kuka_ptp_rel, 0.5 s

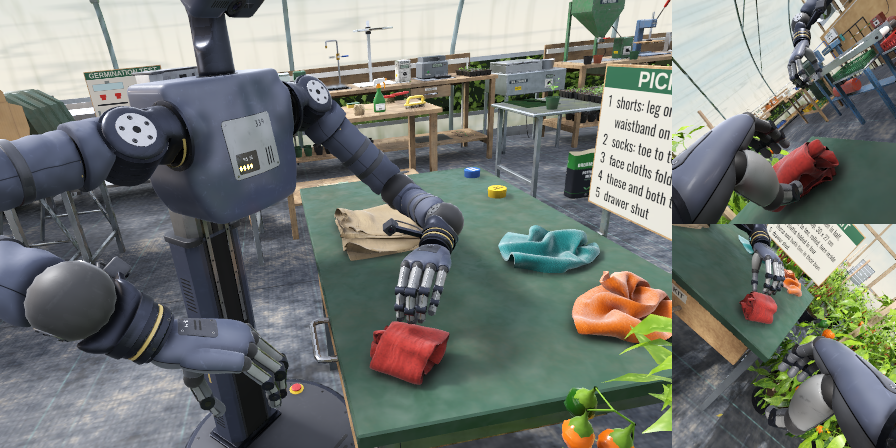R joints 36 92 -50 111 123 -44 -55, 433 -351 939, 8 12 -99, 55 82 14, 48, tips 15 16 124, 21 79 126, 4 78 125, -13 79 122, -28 81 109. L joints 31 29 -47 99 -85 39 126, 486 -45 887, 13 -61 -78, -17 76 -62, 46, tips 15 -16 124, 21 -77 125, 4 -77 125, -13 -78 122, -28 -80 109. Torso joints 685. Base. Camera 794 -590 1317, -58 72 -38, 80 60 -9

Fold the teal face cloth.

L: PTP_REL {A1 12.84, A2 3.83, A3 -5.39, A4 5.46, A5 -12.55, A6 11.30, A7 23.13}
L: GRIP(45.8)
